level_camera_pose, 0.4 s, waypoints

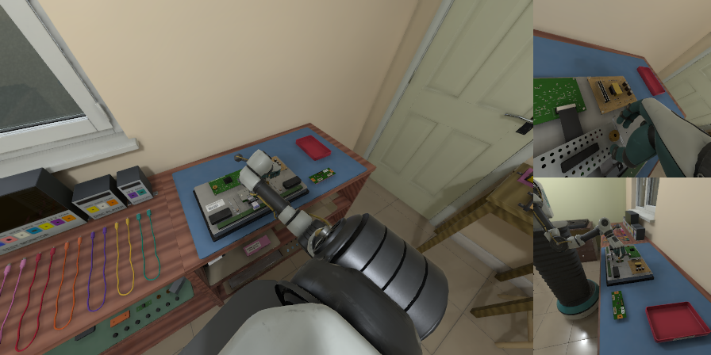R 5 604 565, -1 100 -1, 38 1 92, 37, tips 15 21 124, 24 73 125, 6 73 125, -10 40 66, -22 39 59. Base. Head -46 46. Camera 713, 0 72 69, 100 0 0
R501651391499600499538501592037t500500500i500500500m500500500r500500500l500500500 B500500500 E500500

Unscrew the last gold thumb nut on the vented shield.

R501655391500600499544501590039t500501500r500500499l500500499
